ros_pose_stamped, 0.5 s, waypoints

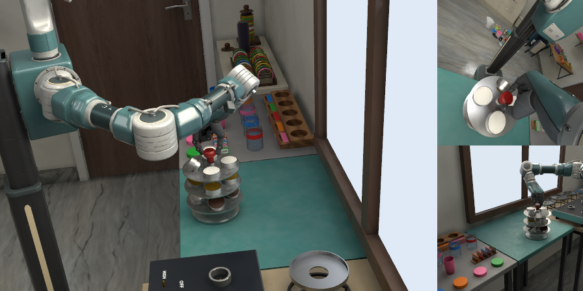R 420 -260 1003, 1 0 -100, -86 50 -1, 17, tips 15 24 125, 15 68 125, 6 44 66, -10 42 59, -22 41 53. Base. Camera 23 -1631 1745, 26 85 -46, 94 -34 -9
pose: {position: {x: 0.4201, y: -0.2599, z: 1.0034}, orientation: {x: -0.498, y: 0.867, z: -0.001, w: 0.004}}
gripper: {position: 0.0168}
thumb: {thumb_x: 0.0154, thumb_y: 0.0243, thumb_z: 0.1247}
index: {index_x: 0.0154, index_y: 0.0681, index_z: 0.1255}
middle: {middle_x: 0.0062, middle_y: 0.0440, middle_z: 0.0658}
ring: {ring_x: -0.0100, ring_y: 0.0420, ring_z: 0.0587}
little: {little_x: -0.0220, little_y: 0.0411, little_z: 0.0532}
base: {forward: 0.0000, left: 0.0000, turn_left: 0.000}

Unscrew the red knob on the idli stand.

pose: {position: {x: 0.4192, y: -0.2600, z: 1.0033}, orientation: {x: -0.569, y: 0.822, z: -0.006, w: 0.000}}
gripper: {position: 0.0022}
thumb: {thumb_x: 0.0152, thumb_y: 0.0324, thumb_z: 0.1227}
index: {index_x: 0.0162, index_y: 0.0611, index_z: 0.1241}
middle: {middle_x: 0.0062, middle_y: 0.0440, middle_z: 0.0647}
ring: {ring_x: -0.0100, ring_y: 0.0430, ring_z: 0.0567}
little: {little_x: -0.0219, little_y: 0.0413, little_z: 0.0514}
